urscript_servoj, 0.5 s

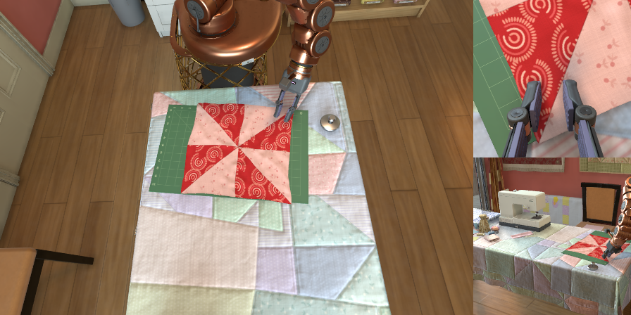R joints -57 8 29 34 73 -27 149, 420 213 23, 48 -30 -83, -53 -85 0, 22. Torso joints 501. Camera 890 116 759, -41 -6 -91, 2 100 -7
servoj([-1.0004, 0.1370, 0.5062, 0.5888, 1.2694, -0.4629, 2.5971])
rq_move(196)
set_torso([0.501])

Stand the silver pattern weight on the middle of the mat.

servoj([-1.0403, 0.0942, 0.5195, 0.5782, 1.3318, -0.4826, 2.4450])
rq_move(172)
